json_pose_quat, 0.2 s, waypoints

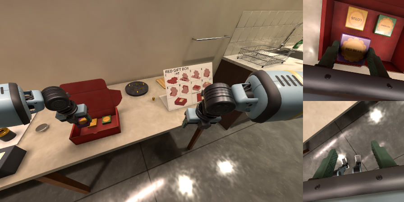R 442 -188 178, 24 0 -97, 0 -100 0, 70. L 506 368 121, 23 6 -97, 30 -95 1, 55. Base. Head 0 42. Camera 173 0 569, 74 0 -67, 0 -100 0
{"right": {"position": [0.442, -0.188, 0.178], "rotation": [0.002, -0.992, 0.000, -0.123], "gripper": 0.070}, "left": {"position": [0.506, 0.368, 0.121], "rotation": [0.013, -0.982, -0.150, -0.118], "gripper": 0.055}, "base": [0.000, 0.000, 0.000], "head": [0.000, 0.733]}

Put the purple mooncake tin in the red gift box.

{"right": {"position": [0.442, -0.189, 0.177]}, "left": {"position": [0.505, 0.368, 0.072], "rotation": [0.013, -0.982, -0.149, -0.118], "gripper": 0.047}}
